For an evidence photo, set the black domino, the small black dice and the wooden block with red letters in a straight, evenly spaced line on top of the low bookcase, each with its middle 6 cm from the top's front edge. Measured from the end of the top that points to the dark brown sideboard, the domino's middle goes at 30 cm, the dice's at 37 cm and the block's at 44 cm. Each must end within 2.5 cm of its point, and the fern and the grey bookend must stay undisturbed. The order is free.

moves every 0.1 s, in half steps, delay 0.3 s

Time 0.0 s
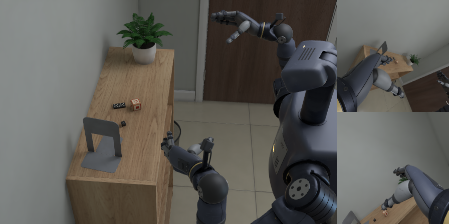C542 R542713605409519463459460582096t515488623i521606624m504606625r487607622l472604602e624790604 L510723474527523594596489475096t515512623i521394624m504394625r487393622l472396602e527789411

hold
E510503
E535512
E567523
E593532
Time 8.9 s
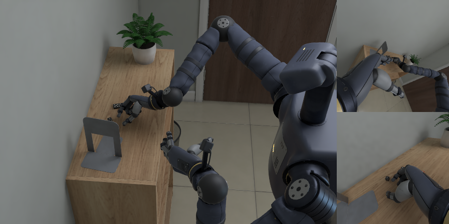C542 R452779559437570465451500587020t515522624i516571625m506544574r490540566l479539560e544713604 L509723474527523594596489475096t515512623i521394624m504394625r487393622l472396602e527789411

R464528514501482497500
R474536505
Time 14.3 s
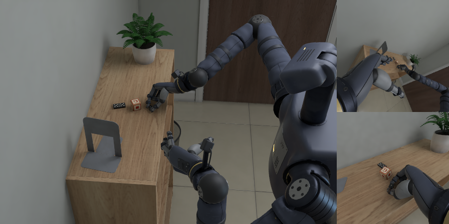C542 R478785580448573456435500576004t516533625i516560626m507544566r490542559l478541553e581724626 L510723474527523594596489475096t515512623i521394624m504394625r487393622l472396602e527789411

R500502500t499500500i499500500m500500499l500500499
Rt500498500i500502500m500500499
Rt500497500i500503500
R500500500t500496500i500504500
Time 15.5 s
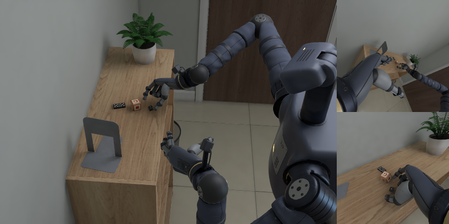C542 R478778581444571459441500581036t515512624i515584624m506543571r490539563l479539558e582723626 L509723474527523594596489475096t515512623i521394624m504394625r487393622l472396602e527789411

R504488531496520508500r500501501
R502498525497514507500
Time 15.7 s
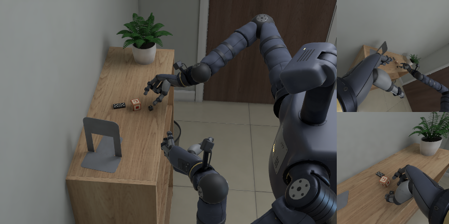C542 R478774583436568463449500586034t515513624i515581625m506544574r490539564l479539559e583723626 L510723474527523594596489475096t515512623i521394624m504394625r487393622l472396602e527789411

hold
hold
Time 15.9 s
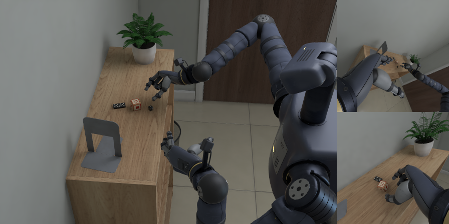C542 R478771587431565467457500590033t515514624i515580625m506543574r490539565l479539559e584724626 L509723474527523594596489475096t515512623i521394624m504394625r487393622l472396602e527789411

hold
hold
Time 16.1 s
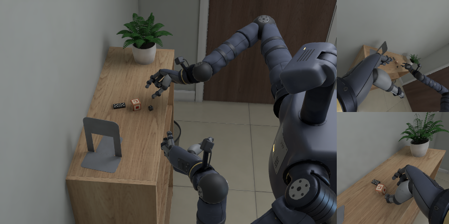C542 R478771589429563470461500592033t515514624i515580625m506543574r490540566l479539560e585725627 L510723475527523594596489475096t515512623i521394624m504394625r487393622l472396602e527789411

hold
R479510490
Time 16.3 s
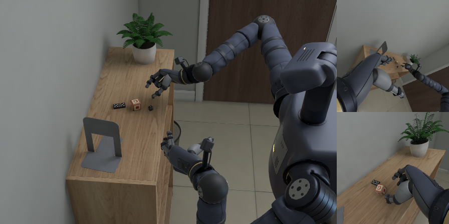C542 R478771589429563470461500592033t515514624i515580625m506543574r490540566l479539560e585725627 L509723475527523594596489475096t515512623i521394624m504394625r487393622l472396602e527789411

R456520481
R450528478
R455532479500502500500
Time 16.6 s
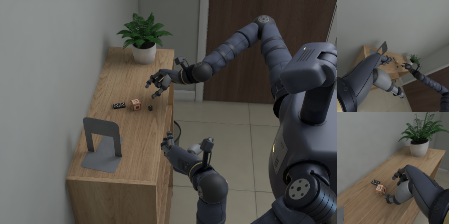C542 R478771589429563470461500592033t515514624i515580625m506543574r490540566l479539560e585725627 L509723474527523594596489475096t515512623i521394624m504394625r487393622l472396602e527789411

R466530484
R476528489
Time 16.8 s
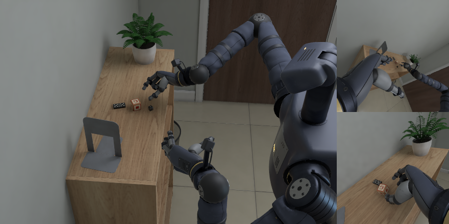C542 R474773587429563470461500592033t515514624i515580625m506543574r490540566l479539560e578721625 L510723475527523594596489475096t515512623i521394624m504394625r487393622l472396602e527789411

R486524493
R489518495
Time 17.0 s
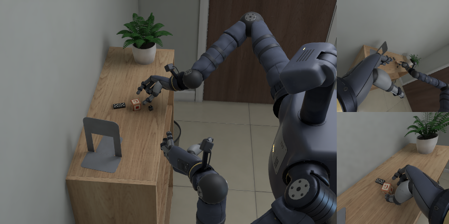C542 R468777585429563470461500592033t515514624i515580625m506543574r490540566l479539560e571719622 L509723474527523594596489475096t515512623i521394624m504394625r487393622l472396602e527789411

R493510497
hold
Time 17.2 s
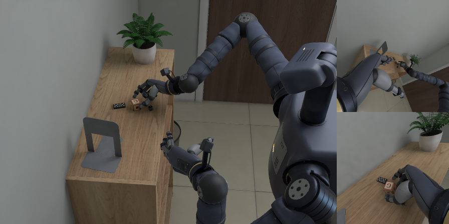C542 R465780584428563470462500592033t515514624i515580625m506543574r490540566l479539560e566718620 L509723474527523594596489475096t515512623i521394624m504394625r487393622l472396602e527789411

hold
hold
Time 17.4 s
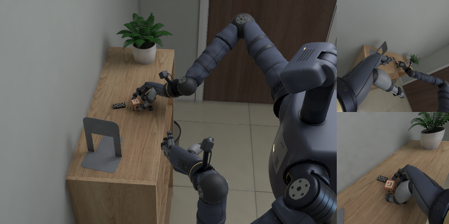C542 R464783583428563470462500592033t515514624i515580625m506543574r490540566l479539560e564719619 L510723475527523594596489475096t515512623i521394624m504394625r487393622l472396602e527789411

hold
Rt500504500i500496500
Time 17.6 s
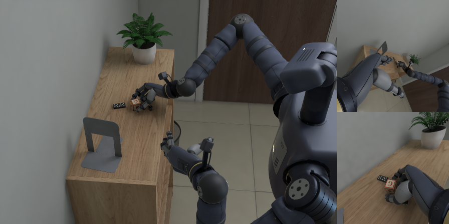C542 R464783583428563470462500592033t515514624i515580625m506543574r490540566l479539560e563719619 L509723474527523594596489475096t515512623i521394624m504394625r487393622l472396602e527789411

Rt500505500i500495500
Ri500495500
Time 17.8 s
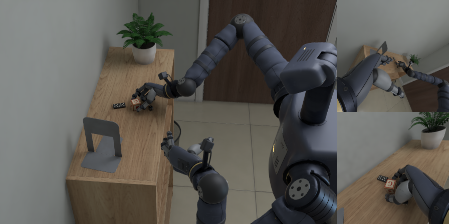C542 R464783583428563470462500592033t515514624i515580625m506543574r490540566l479539560e563719619 L510723474527523594596489475096t515512623i521394624m504394625r487393622l472396602e527789411

Rt500504500i500495500
Ri500495500
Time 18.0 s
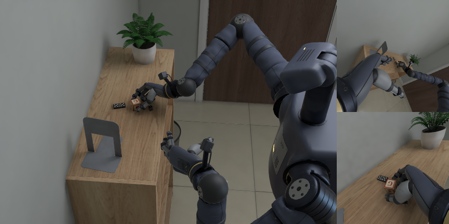C542 R464783583428563470462500592030t516516624i515577625m506543574r490540566l479539560e563719619 L509723474527523594596489475096t515512623i521394624m504394625r487393622l472396602e527789411

Rt500504500i500495500
Rt499504500i499495500
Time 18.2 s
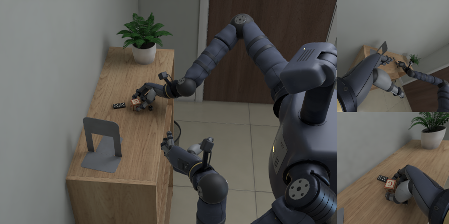C542 R464783583428563470462500592026t516518624i515575625m506543574r490540566l479539560e563719619 L509723474527523594596489475096t515512623i521394624m504394625r487393622l472396602e527789411

Rt499504500i499495500
Rt500504500i500497500
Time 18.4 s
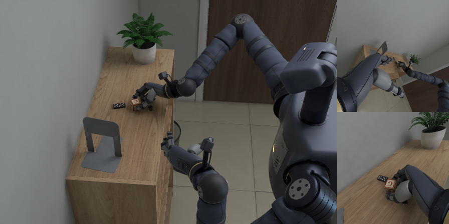C542 R464783583428563470462500592022t516520624i515571625m506543574r490540566l479539560e563719619 L510723474527523594596489475096t515512623i521394624m504394625r487393622l472396602e527789411

Rt500503500i501496499
Rt501507499i502492498m500500498r500500498l500500498
Rt501510498i502488497m500500497r500500497l501500497
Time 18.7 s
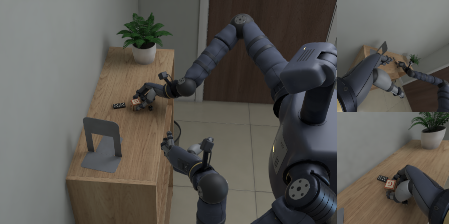C542 R464783583428563470462500592019t515522624i515569626m506543574r490540566l479539560e563719619 L509723474527523594596489475096t515512623i521394624m504394625r487393622l472396602e527789411

Rt501511497i501489497m500500497r500500497
Rt501512497i501488497m500500497r500500497l501501497
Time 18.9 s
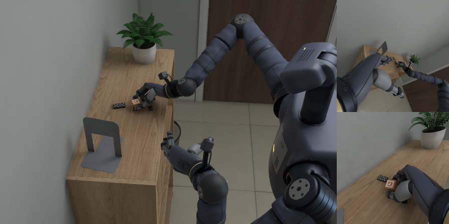C542 R464783583428563470462500592018t515523625i515569626m506543574r490540566l479539560e563719619 L510723474527523594596489475096t515512623i521394624m504394625r487393622l472396602e527789411

Rm500500497r500500497
Rm500500497r500500497l500500498
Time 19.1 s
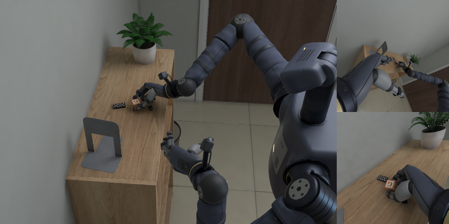C542 R464783583428563470462500592017t515523624i516568625m506544572r490540563l479539557e563719619 L509723474527523594596489475096t515512623i521394624m504394625r487393622l472396602e527789411

Rm500500497r500500497l500500498
R500496500
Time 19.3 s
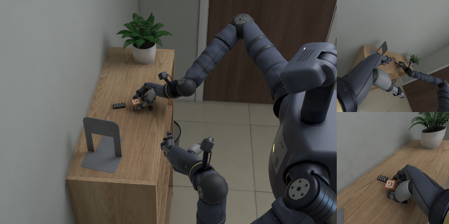C542 R464783583428563470462500592017t515523624i515567625m506544570r490540562l479540556e563719619 L509723474527523594596489475096t515512623i521394624m504394625r487393622l472396602e527789411

R502480503500496500500m500500497r500501497l500501498
R508464509500492500500
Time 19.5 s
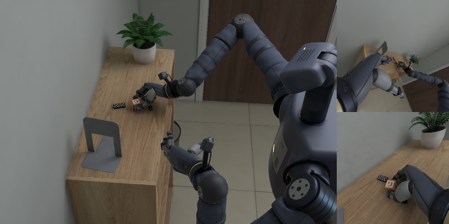C542 R464783583428563470462500592017t515523624i515567625m506544568r490540560l479540555e563719619 L509723474527523594596489475096t515512623i521394624m504394625r487393622l472396602e527789411

R524458525500484500500
R539464541500476500500m500501498r499501499l500501499
